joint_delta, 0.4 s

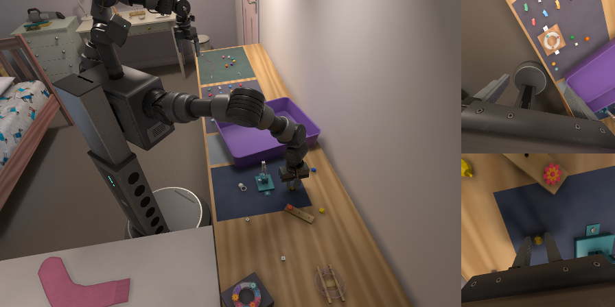R joints 6 113 -58 94 -37 19 44, 216 -734 15, 0 0 -100, -72 69 0, 26. L joints 156 -9 -135 89 -26 65 -159, 457 -16 369, 0 0 -100, 0 -100 0, 110. Torso joints 634. Base. Camera -482 -1016 926, 55 47 -69, 59 -81 -8

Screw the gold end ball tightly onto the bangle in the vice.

R500500500500500500500483 B500500500
